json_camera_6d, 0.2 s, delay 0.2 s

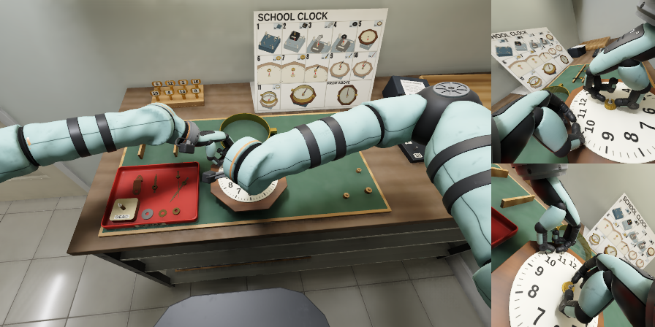R 9 25 538, -1 58 82, 13 -81 57, 6, tips 15 25 90, 15 52 91, 6 37 57. L -46 -5 565, 38 76 53, -64 62 -44, 0, tips 15 -31 90, 15 -48 92, 5 -37 62. Base. Head -5 46. Camera 521, 1 -58 -81
{"right": {"position": [0.009, 0.025, 0.538], "rotation": [-0.991, -0.116, 0.066, 0.133, -0.808, 0.574], "gripper": 0.006, "thumb": [0.015, 0.025, 0.090], "index": [0.015, 0.052, 0.091], "middle": [0.006, 0.037, 0.057]}, "left": {"position": [-0.046, -0.005, 0.565], "rotation": [0.668, 0.173, -0.723, -0.642, 0.625, -0.444], "gripper": 0.000, "thumb": [0.015, -0.031, 0.090], "index": [0.015, -0.048, 0.092], "middle": [0.005, -0.037, 0.062]}, "base": [0.000, 0.000, 0.000], "head": [-0.086, 0.801]}

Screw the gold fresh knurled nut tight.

{"right": {"position": [0.009, 0.025, 0.540], "rotation": [-0.925, 0.302, -0.230, -0.379, -0.755, 0.535], "gripper": 0.009, "thumb": [0.016, 0.024, 0.090], "index": [0.015, 0.055, 0.091], "middle": [0.006, 0.037, 0.058]}, "left": {"position": [-0.046, -0.005, 0.566], "rotation": [0.669, 0.173, -0.723, -0.642, 0.625, -0.444], "gripper": 0.000, "thumb": [0.014, -0.029, 0.091], "index": [0.015, -0.048, 0.092], "middle": [0.005, -0.037, 0.063]}, "base": [0.000, 0.000, 0.000], "head": [-0.086, 0.801]}
